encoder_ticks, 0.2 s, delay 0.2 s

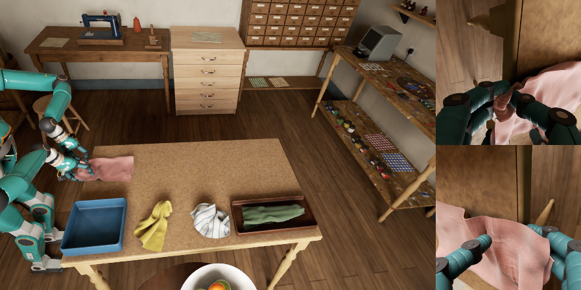R joints 75 43 -85 117 -141 72 98, 445 -47 17, 48 14 -86, -87 0 -49, 39, tips 0 -29 144, 12 28 146, -12 28 146. L joints 68 42 -76 120 -141 79 94, 419 45 20, 44 -15 -88, 89 1 45, 0, tips 0 5 143, 12 -6 145, -12 -6 145. Torso joints 484. Base. Camera 896 -891 1000, 14 71 -69, 99 -13 7
2902,2534,1084,3374,442,2871,3162,39,0,-29,144,12,28,146,-12,28,146,2818,2526,1179,3417,442,2946,3116,0,0,5,143,12,-6,145,-12,-6,145,484,0,0,2048

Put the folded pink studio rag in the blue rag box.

2897,2533,1080,3394,410,2889,3181,36,0,-24,144,12,24,146,-12,24,146,2817,2526,1179,3416,442,2945,3116,0,0,-10,135,12,7,139,-12,7,139,484,0,0,2048
